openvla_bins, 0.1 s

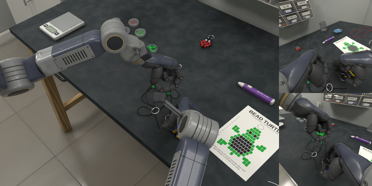R 86 75 842, -40 39 83, 50 -66 56, 11, tips 18 29 107, 18 64 108, 6 45 66, -10 42 59, -22 40 54. L 91 -5 843, 25 87 43, -86 40 -31, 0, tips 18 -38 106, 20 -48 107, 7 -45 63, -10 -43 56, -22 -42 51. Camera 711, -4 -66 -75

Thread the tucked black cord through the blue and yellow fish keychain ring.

129 125 127 128 128 128 18 128 128 128 128 128 128 128 128 128 128 128 128 128 128 128 128 128 128 128 128 128 0 128 128 128 128 128 128 128 128 128 128 128 128 128 128 128
